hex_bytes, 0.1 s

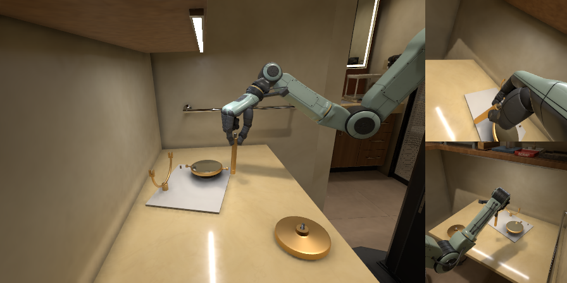R 68 236 679, -13 98 -12, -90 -17 -41, 3, tips 20 40 148, 22 70 150, 8 54 75, -13 52 68. Base. Camera 426, -1 33 94, 100 4 0

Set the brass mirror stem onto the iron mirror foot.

8E47E78097DD81173DFFF800800800800800800800800800800800800800800800
